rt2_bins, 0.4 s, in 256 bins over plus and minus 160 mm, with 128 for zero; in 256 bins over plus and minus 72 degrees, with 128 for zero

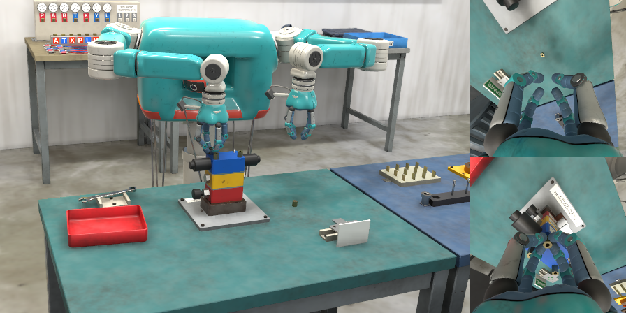R 473 -58 179, 0 0 -100, -24 97 0, 9, tips 0 -11 122, 10 0 123, 0 11 123, -11 0 122. L 450 189 208, 0 0 -100, -88 -47 0, 22, tips 0 18 123, 18 0 123, 0 -18 123, -18 0 123. Base. Camera 1971 -357 707, -92 22 -34, 22 97 5

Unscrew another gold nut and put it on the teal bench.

0 128 128 128 128 128 219 255 128 128 128 128 128 128 128 128 128 128 128 128 128 128 128 128 128 128 210 128 128 128 128 128 128 128 128 128 128 128 128 128 128 128
